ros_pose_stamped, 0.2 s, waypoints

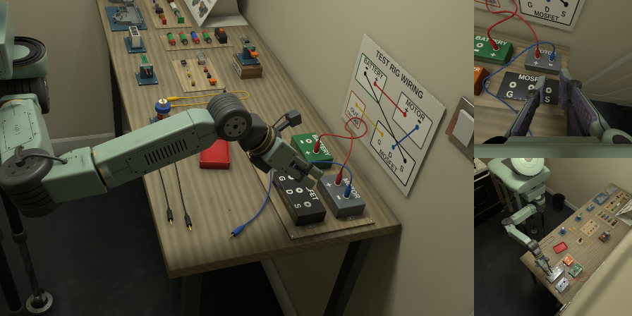R 787 -376 137, 75 -3 -66, 12 -98 18, 21. Base. Camera 357 -1057 811, 28 72 -64, 95 -29 9
pose: {position: {x: 0.7870, y: -0.3756, z: 0.1368}, orientation: {x: 0.906, y: 0.093, z: 0.408, w: 0.057}}
gripper: {position: 0.0215}
base: {forward: 0.0000, left: 0.0000, turn_left: 0.000}

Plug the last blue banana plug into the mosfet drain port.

pose: {position: {x: 0.7547, y: -0.3766, z: 0.1368}, orientation: {x: 0.941, y: 0.156, z: 0.292, w: 0.066}}
base: {forward: -0.0004, left: -0.0002, turn_left: 0.000}
